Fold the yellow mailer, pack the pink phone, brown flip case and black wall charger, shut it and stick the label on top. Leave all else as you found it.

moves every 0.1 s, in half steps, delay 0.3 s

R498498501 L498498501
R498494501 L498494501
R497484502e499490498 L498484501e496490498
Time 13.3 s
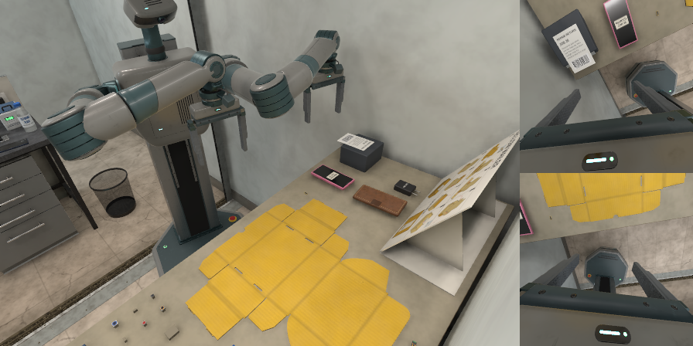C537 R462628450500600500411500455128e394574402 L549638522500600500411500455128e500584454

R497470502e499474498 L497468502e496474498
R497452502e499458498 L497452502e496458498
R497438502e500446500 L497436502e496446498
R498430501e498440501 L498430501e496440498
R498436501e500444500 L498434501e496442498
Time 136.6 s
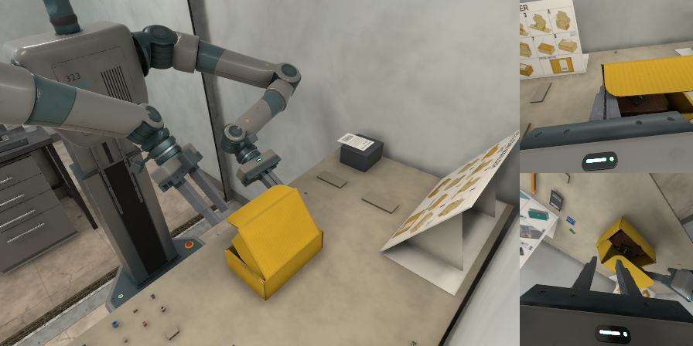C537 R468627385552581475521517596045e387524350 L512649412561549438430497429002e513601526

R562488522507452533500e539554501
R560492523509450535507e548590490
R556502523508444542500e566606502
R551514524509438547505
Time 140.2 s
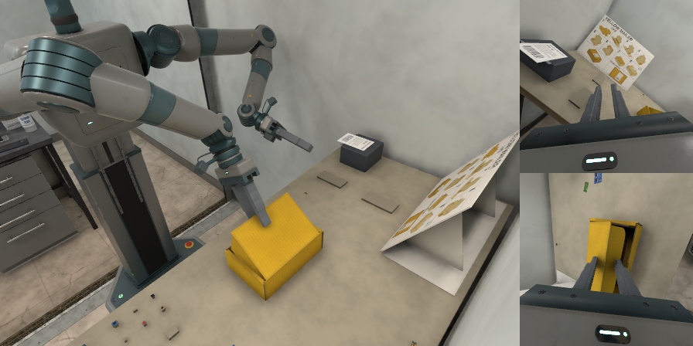C537 R488648396535586462442552563043e417537375 L532645479578525443471433431023e494582586

Le487516509
hold
Le485518510
hold
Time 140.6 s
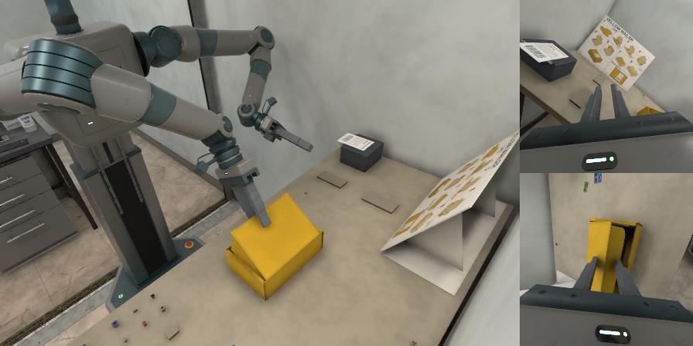C537 R488648396535586462442552563043e417537375 L532645479579525443472433431023e493583588

Le485518510
Le483518514
hold
Le482520512
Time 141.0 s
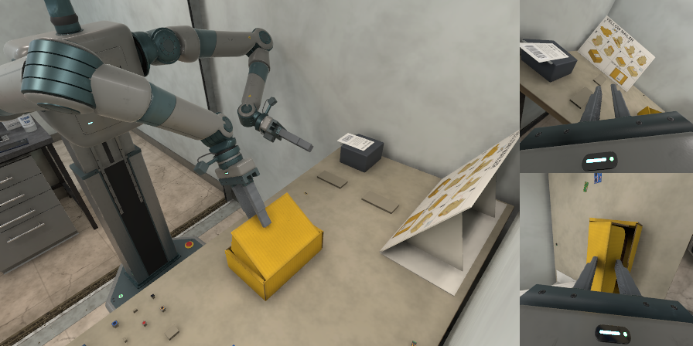C537 R488648396535586462442552563043e417537375 L532645479579525443472433431023e491585589

L498496501e480522510
Le477524515
Le475526514
Le475526514
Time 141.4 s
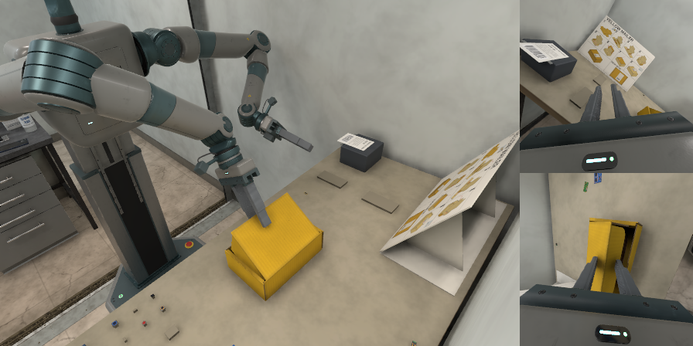C537 R488648396535586462442552563043e417537375 L532645479579525443472433431023e488587591

Le473530513
Le471532514
Le465538516
Le462542515
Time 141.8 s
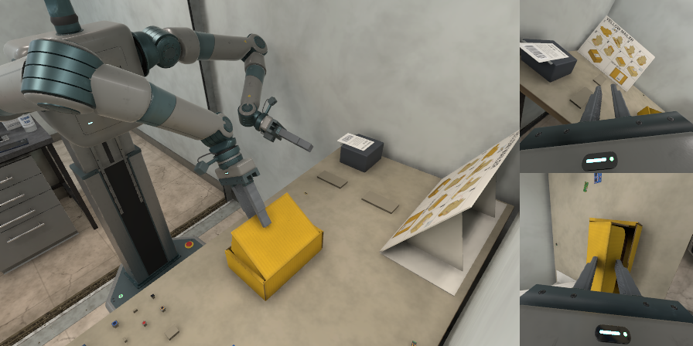C537 R488648396535586462442552563043e417537375 L532645479578525443472433431023e485591593

Le458546516
Le453548516
L498498501e449552514
Le446556512
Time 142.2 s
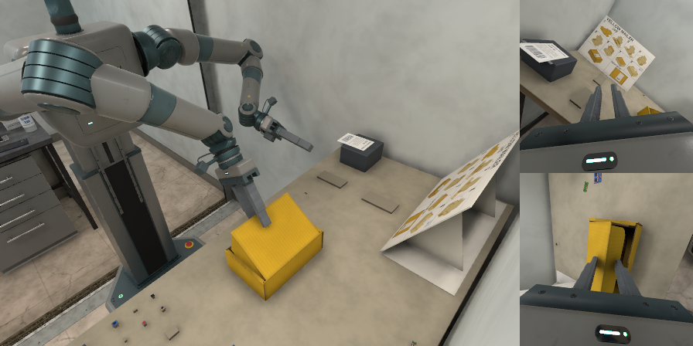C537 R488648396535586462442552563043e417537375 L532645479578525443472433431023e480596596

Le443560508
Le442562507
Le440562503
Le441562501
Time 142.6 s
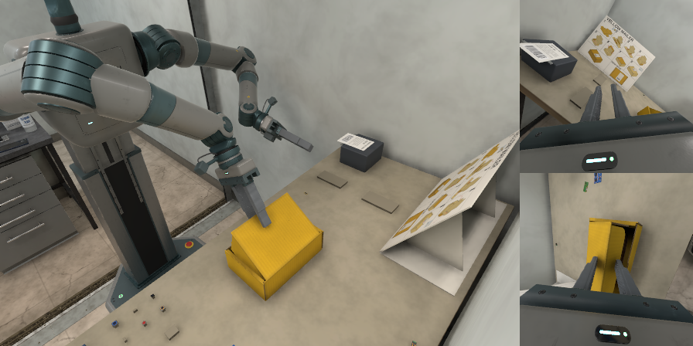C537 R488648396535586462442552563043e417537375 L532645479578525443472433431023e472604598

Le440562496
R499506498496500498503e506516501 L506498524489492502503
R497516502491500494500e507536496 L524498566474482507500
R492528505490500492504e510554493 L540502605458472513500
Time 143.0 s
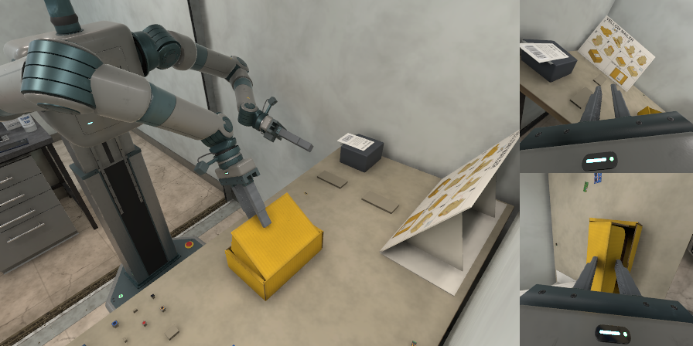C537 R488648396535586462442552563043e417537375 L532645479578525443472433431023e463613599

R489534509494502494500 L554508627449466517500
R488534510503502501497 L562518624445464519500
R488534510512500511500 L568530611445462519500
R487530509517500515504 L570538593444462520503
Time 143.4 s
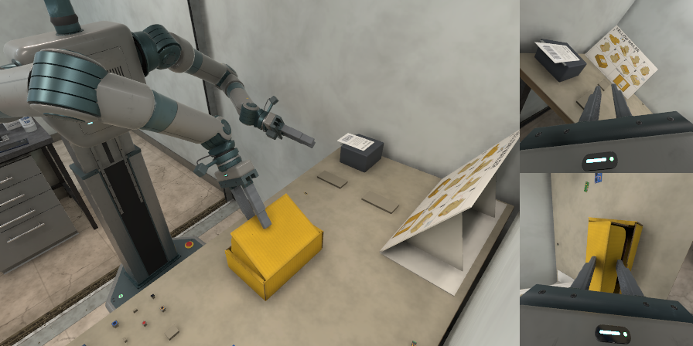C537 R488650397537583459443555561049e418541375 L536645489582521447481423439026e450621601

R488524508517500515500 L567544578444462520500
R484522513516500513509 L561542565443462518500
R477528520516500513500 L555538555447464518500
R474532526513500513500 L543530544457470514500e473572422
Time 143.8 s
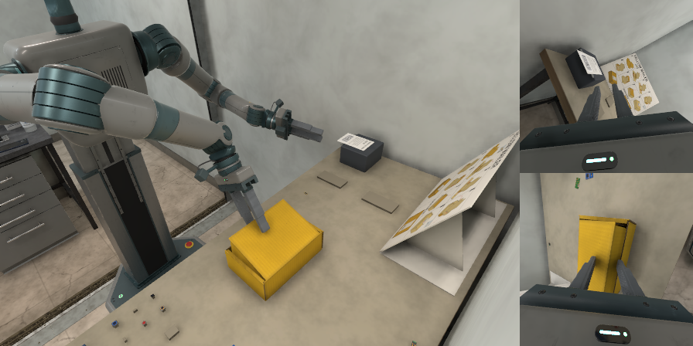C537 R486655399534587463441550564051e418546373 L547650506590517459500407464029e432632599

R475532524512500511500 L532522534472482509500e488546448
R481528519510500508500 L521514525486490504500e496524472
R486526512 Le502510489
R492522505
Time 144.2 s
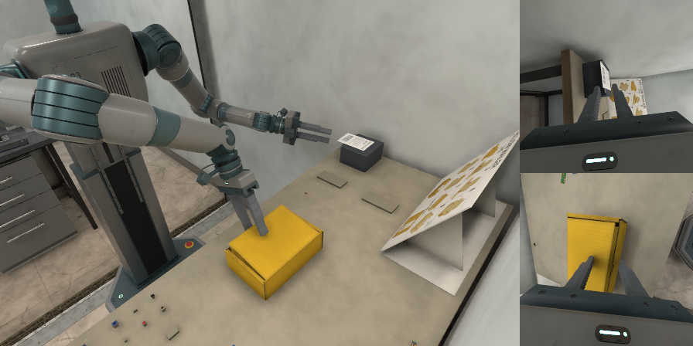C537 R484660401527591470438541567061e417549371 L556656515594516471514401491029e425645587

hold
R496498501
R496478501502500503500
R496460501
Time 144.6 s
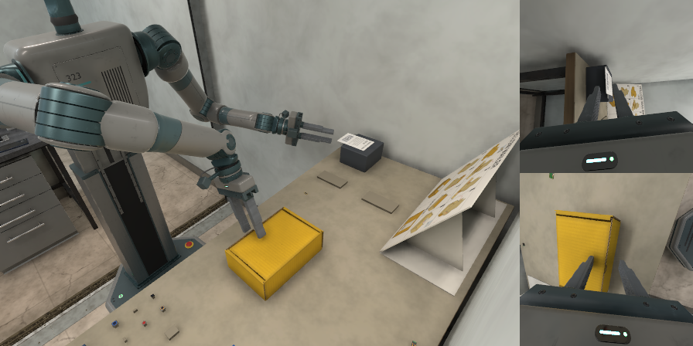C537 R482663403525593473437537568061e418552370 L558658517595516473515401496029e424648583

R497442499501500502503e493456500
R496434501
R497432499
R497444499
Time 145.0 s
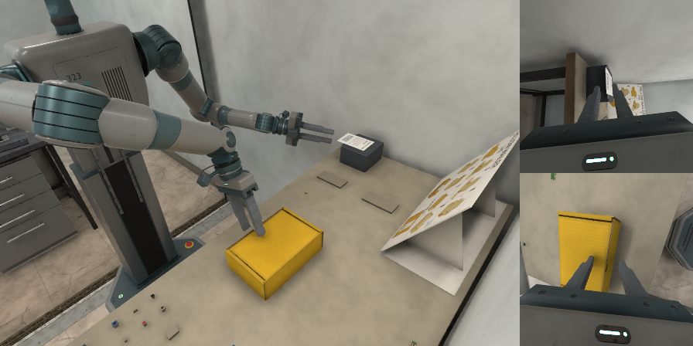C537 R482660403524593473437536569061e417551370 L559658517595516473515401496029e424649583

hold
R497482499
R497492499
hold
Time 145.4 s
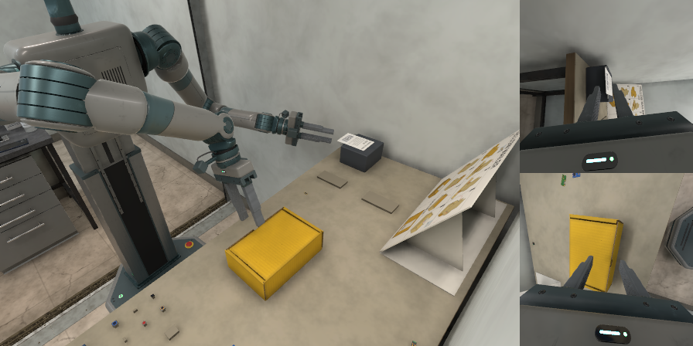C537 R482651403525593473437536569063e415543370 L558658517595516473515401496029e424649583

hold
hold
L514500496
L532502491
L548506486
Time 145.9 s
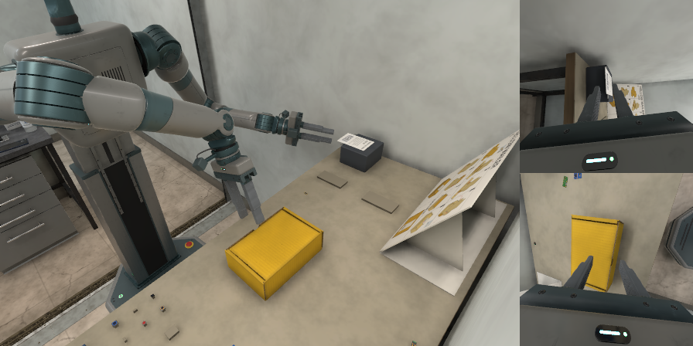C537 R482650403524593473437536569063e415542370 L558658517595516473515401496029e424649583

L551506486
L543504486
L531502489
L517500494
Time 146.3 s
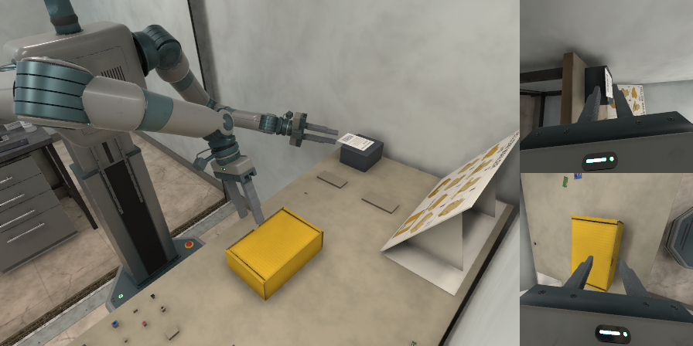C537 R482650403524593473437536569063e415542370 L564659515595515473515401496029e427649581

L508498497
hold
L500498500500500500491
hold
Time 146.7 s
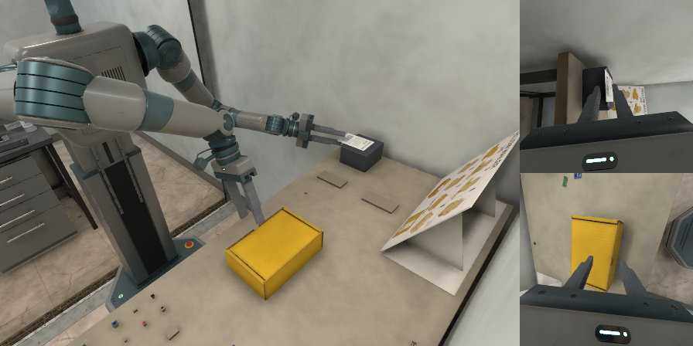C537 R482650403524593473437536569063e415541370 L569659514595515473515401496029e433650579

hold
hold
L496496501500500500480
hold
hold
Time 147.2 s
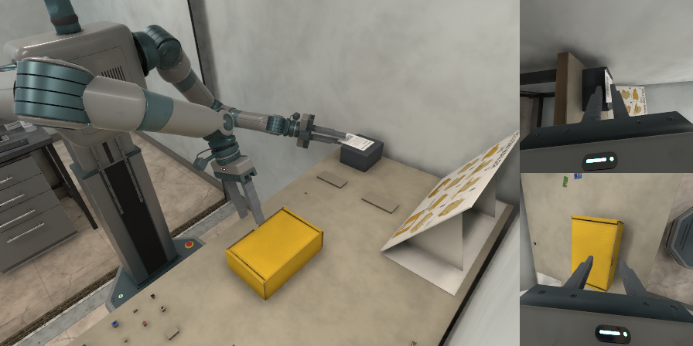C537 R482650403524593473437536569063e415541370 L569659514595516473515401496020e434650579

L496506501
hold
hold
R502488489501496502500 L487462499e519470533
